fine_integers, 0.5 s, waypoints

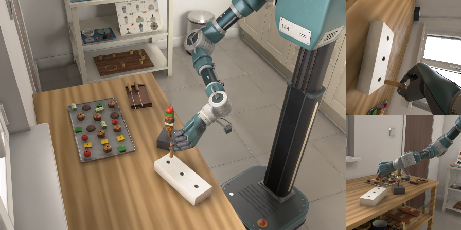R 570 -45 892, 58 -57 -58, 70 71 0, 2, tips 16 36 124, 16 59 126, 7 45 62, -10 43 56, -22 42 51. Base. Camera 1153 732 1820, -46 -62 -63, -81 58 2
56960,-4528,89228,8384,20576,-4358,165,1595,3552,12430,1618,5943,12605,666,4491,6250,-999,4290,5606,-2202,4171,5117,0,0,0

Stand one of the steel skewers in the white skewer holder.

57219,-4705,88483,8436,20584,-4251,0,1671,4433,12154,1736,5047,12290,663,4491,6236,-1005,4300,5572,-2144,4127,5119,3,2,0
